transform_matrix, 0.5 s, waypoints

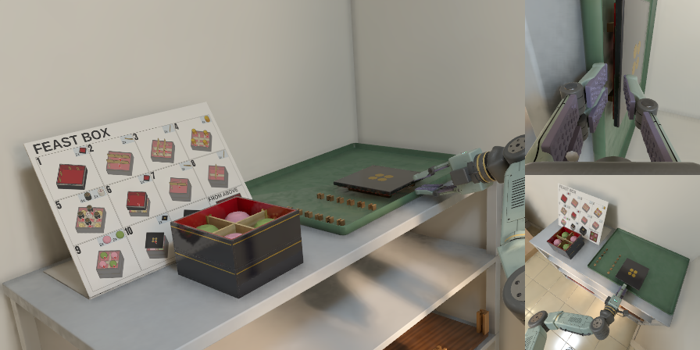R 773 -69 36, 93 1 -36, 36 0 93, 23. Base. Camera 84 1055 458, 71 -65 -28, -69 -72 -10
matrix: -0.006 0.358 0.934 0.773 1.000 0.003 0.005 -0.069 -0.001 0.934 -0.358 0.036; gripper: 0.023
base: 0.000 0.000 0.000

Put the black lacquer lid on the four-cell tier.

matrix: -0.003 0.344 0.939 0.786 1.000 -0.001 0.004 -0.070 0.002 0.939 -0.344 0.033; gripper: 0.000
